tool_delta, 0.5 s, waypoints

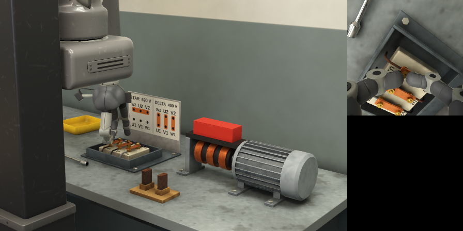R -184 521 1659, 1 100 4, 13 -4 99, 2, tips 0 -14 158, 30 102 174, 0 11 161, -30 99 174. Base. Camera 573, 0 26 97, 100 -1 0

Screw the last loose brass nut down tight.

R500500500501496624498t500504497i500504497m500493496r500496501 B500500500
